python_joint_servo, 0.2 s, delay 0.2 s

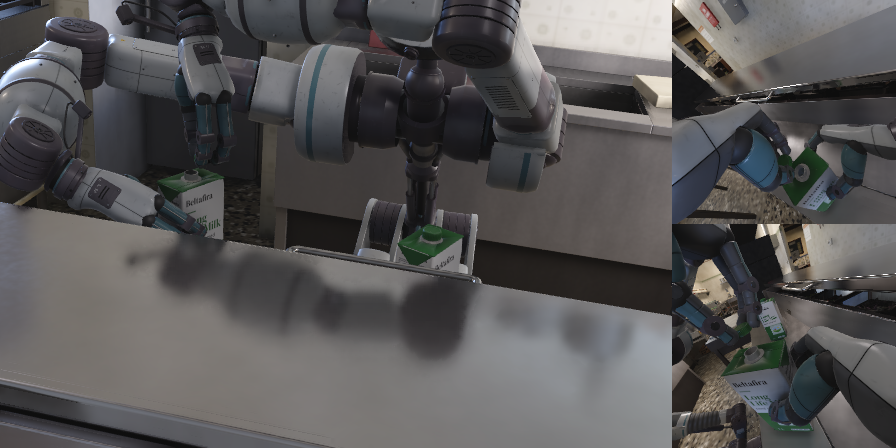R joints -18 107 51 101 160 -77 -24, 576 -318 118, -65 45 -62, 57 82 0, 56, tips 22 18 153, 30 93 154, 6 95 154. L joints 162 -11 -89 86 100 -114 136, 558 -292 242, 0 0 -100, -72 -69 0, 18, tips 22 -37 153, 30 -76 154, 5 -75 154. Torso joints 274. Camera 1692 129 689, -89 -16 -42, -21 97 8
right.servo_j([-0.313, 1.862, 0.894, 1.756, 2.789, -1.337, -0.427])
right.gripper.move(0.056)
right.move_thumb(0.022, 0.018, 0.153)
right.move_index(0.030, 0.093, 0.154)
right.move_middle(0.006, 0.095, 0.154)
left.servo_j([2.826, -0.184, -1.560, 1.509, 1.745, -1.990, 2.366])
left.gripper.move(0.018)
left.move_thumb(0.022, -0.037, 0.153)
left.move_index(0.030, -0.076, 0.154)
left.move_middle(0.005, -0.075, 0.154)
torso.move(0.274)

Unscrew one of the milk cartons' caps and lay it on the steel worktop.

right.servo_j([-0.313, 1.863, 0.895, 1.753, 2.790, -1.338, -0.426])
right.gripper.move(0.059)
right.move_thumb(0.022, 0.017, 0.153)
right.move_index(0.030, 0.095, 0.155)
right.move_middle(0.006, 0.097, 0.154)
left.servo_j([2.796, 0.019, -1.550, 1.797, 1.658, -1.889, 2.232])
left.gripper.move(0.003)
left.move_thumb(0.023, -0.046, 0.151)
left.move_index(0.030, -0.071, 0.153)
left.move_middle(0.006, -0.072, 0.153)
